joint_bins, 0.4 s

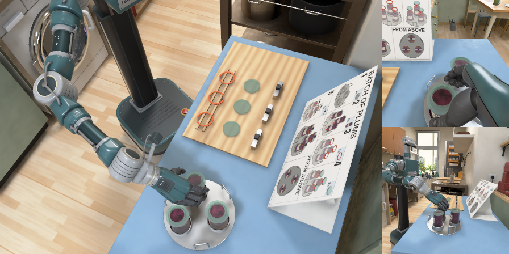R joints 68 45 -68 55 108 -48 -1, 714 -241 107, -5 55 -83, 100 10 1, 78, tips 15 0 125, 21 94 126, 4 93 125, -12 94 122, -27 100 105. Torso joints 659. Camera 1069 -418 1052, -45 26 -85, 63 77 -10

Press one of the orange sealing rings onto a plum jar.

146 170 96 225 77 154 233 207 128 128 128 128 128 128 128 128 128 128 128 128 128 124 130 128
